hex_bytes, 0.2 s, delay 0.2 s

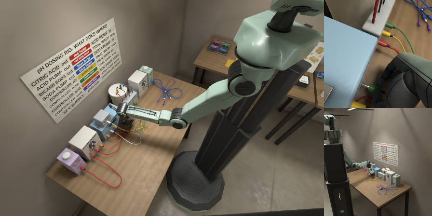R -254 1076 689, -40 88 -23, 50 43 76, 1, tips 22 41 129, 24 68 130, 8 54 77, -14 51 68. Base. Camera 1976, 2 78 62, 100 -3 0

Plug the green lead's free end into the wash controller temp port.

8427FA811800800800FFF80F8367F08177D37E1800800800800800800800800800
